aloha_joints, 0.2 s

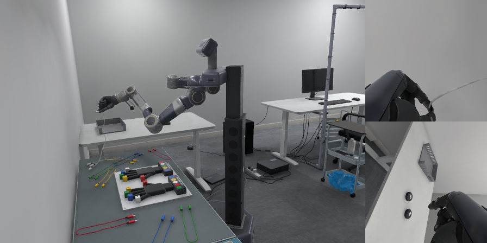R joints -10 99 80 136 -52 -102 -153, 321 -447 1074, 20 -61 -77, 95 31 0, 72, tips 15 -12 123, 15 106 124, 6 43 74, -10 40 66, -21 39 60. L joints 30 63 -49 81 -5 -75 -25, 685 343 1114, 33 84 -43, -93 36 0, 0, tips 15 -37 124, 16 -59 125, 7 -45 64, -10 -42 57, -22 -42 52. Torso joints 582. Base. Camera -403 1696 1451, 35 -90 -25, -94 -35 -4
[0.526, 1.099, -0.851, 1.414, -0.081, -1.316, -0.431, 0.00, 0.015, -0.037, 0.124, 0.016, -0.059, 0.125, 0.007, -0.045, 0.064, -0.010, -0.042, 0.057, -0.022, -0.042, 0.052, -0.176, 1.729, 1.393, 2.378, -0.910, -1.774, -2.670, 0.75, 0.015, -0.012, 0.123, 0.015, 0.106, 0.124, 0.006, 0.043, 0.074, -0.010, 0.040, 0.066, -0.021, 0.039, 0.060, 0.582, 0.000, 0.000, 0.000]

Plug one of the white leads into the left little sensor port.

[0.532, 1.187, -0.796, 1.438, 0.040, -1.326, -0.549, 0.00, 0.016, -0.044, 0.122, 0.017, -0.052, 0.123, 0.007, -0.045, 0.064, -0.010, -0.043, 0.057, -0.021, -0.042, 0.051, -0.176, 1.729, 1.393, 2.378, -0.910, -1.775, -2.671, 0.75, 0.015, -0.012, 0.123, 0.016, 0.106, 0.124, 0.006, 0.043, 0.074, -0.010, 0.040, 0.066, -0.021, 0.038, 0.060, 0.582, 0.000, 0.000, 0.000]
